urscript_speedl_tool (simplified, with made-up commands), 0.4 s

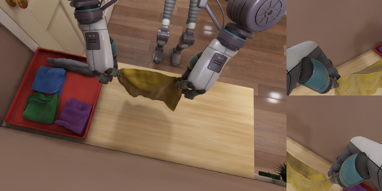R -74 464 216, 18 98 -1, -7 0 -100, 0, tips 17 53 153, 30 61 154, 4 61 155. L 137 463 180, -22 97 7, 28 0 96, 0, tips 20 -52 153, 30 -64 155, 6 -61 154. Base. Camera 765, 3 96 29, 100 -3 0

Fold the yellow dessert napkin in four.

right: speedl(in_tool([0.004, -0.076, 0.009, 0.01, 0.06, 0.01]), a=5)
right: rq_move(255)
right: set_thumb([0.000, 0.000, 0.000])
right: set_index([0.000, 0.000, 0.000])
right: set_middle([0.000, 0.000, 0.000])
left: speedl(in_tool([-0.002, 0.073, 0.014, 0.00, -0.03, 0.00]), a=5)
left: rq_move(255)
left: set_thumb([0.000, 0.000, 0.000])
left: set_index([0.000, 0.000, 0.000])
left: set_middle([0.000, 0.000, 0.000])
set_base([0.000, 0.000, 0.000])
